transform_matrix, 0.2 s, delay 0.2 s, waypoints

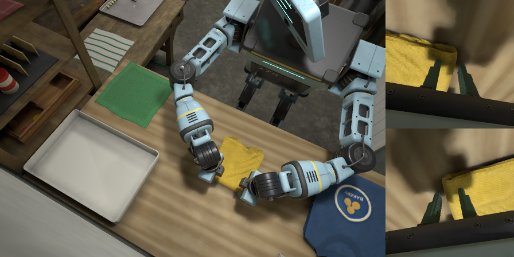R 607 -53 39, -7 21 -98, -100 -2 7, 33. L 603 68 37, -8 -20 -98, 100 1 -8, 33. Base. Camera 922 -24 991, -42 -19 -89, -48 88 4
right matrix: 0.002 -0.997 -0.075 0.607 -0.978 -0.017 0.206 -0.053 -0.207 0.072 -0.976 0.039; gripper: 0.033
left matrix: -0.021 0.997 -0.077 0.603 0.979 0.005 -0.205 0.068 -0.204 -0.079 -0.976 0.037; gripper: 0.033
base: 0.000 0.000 0.000

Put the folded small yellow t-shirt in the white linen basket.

right matrix: 0.002 -0.997 -0.078 0.607 -0.979 -0.018 0.205 -0.053 -0.206 0.076 -0.976 0.025
left matrix: -0.021 0.997 -0.080 0.603 0.979 0.005 -0.204 0.068 -0.203 -0.083 -0.976 0.023; gripper: 0.034
